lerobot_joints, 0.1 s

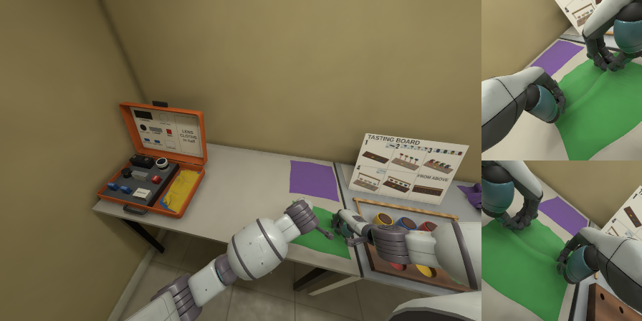R joints 16 92 -57 129 -2 -45 102, 382 -451 819, 2 -1 -100, 98 -21 2, 0, tips 25 57 148, 30 78 153, 5 68 153. L joints 31 -1 -63 103 -4 -80 34, 447 -299 818, 1 -1 -100, -84 54 -1, 0, tips 23 -60 146, 30 -77 152, 6 -77 152. Torso joints 543. Base. Head -5 45. Camera 143 -7 1524, 70 -6 -71, -9 -100 0
{"right_j1.pos": 16.2, "right_j2.pos": 91.7, "right_j3.pos": -57.4, "right_j4.pos": 129.4, "right_j5.pos": -1.7, "right_j6.pos": -45.4, "right_j7.pos": 101.6, "right_grip.pos": 0, "right_thumb_x.pos": 24.6, "right_thumb_y.pos": 56.8, "right_thumb_z.pos": 148.0, "right_index_x.pos": 30.1, "right_index_y.pos": 78.3, "right_index_z.pos": 153.2, "right_middle_x.pos": 5.5, "right_middle_y.pos": 68.3, "right_middle_z.pos": 153.4, "left_j1.pos": 31.3, "left_j2.pos": -0.9, "left_j3.pos": -63.1, "left_j4.pos": 103.1, "left_j5.pos": -4.2, "left_j6.pos": -80.3, "left_j7.pos": 33.7, "left_grip.pos": 0, "left_thumb_x.pos": 23.4, "left_thumb_y.pos": -60.1, "left_thumb_z.pos": 146.2, "left_index_x.pos": 29.7, "left_index_y.pos": -76.6, "left_index_z.pos": 152.1, "left_middle_x.pos": 5.9, "left_middle_y.pos": -76.9, "left_middle_z.pos": 152.1, "t1.pos": 542.6, "forward.pos": 0.0, "left.pos": 0.0, "turn_left.pos": 0.0, "pan.pos": -5.1, "tilt.pos": 45.0}

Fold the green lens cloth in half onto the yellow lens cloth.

{"right_j1.pos": 16.2, "right_j2.pos": 91.7, "right_j3.pos": -57.4, "right_j4.pos": 129.4, "right_j5.pos": -1.4, "right_j6.pos": -45.4, "right_j7.pos": 101.5, "right_grip.pos": 0, "right_thumb_x.pos": 24.3, "right_thumb_y.pos": 66.6, "right_thumb_z.pos": 143.7, "right_index_x.pos": 29.8, "right_index_y.pos": 65.4, "right_index_z.pos": 149.1, "right_middle_x.pos": 6.1, "right_middle_y.pos": 61.5, "right_middle_z.pos": 150.2, "left_j1.pos": 31.3, "left_j2.pos": -0.9, "left_j3.pos": -63.1, "left_j4.pos": 103.0, "left_j5.pos": -4.2, "left_j6.pos": -80.6, "left_j7.pos": 33.6, "left_grip.pos": 0, "left_thumb_x.pos": 22.4, "left_thumb_y.pos": -54.0, "left_thumb_z.pos": 148.7, "left_index_x.pos": 29.7, "left_index_y.pos": -75.1, "left_index_z.pos": 151.6, "left_middle_x.pos": 5.9, "left_middle_y.pos": -75.9, "left_middle_z.pos": 152.5, "t1.pos": 541.8, "forward.pos": -0.2, "left.pos": -0.1, "turn_left.pos": 0.0, "pan.pos": -5.1, "tilt.pos": 45.0}
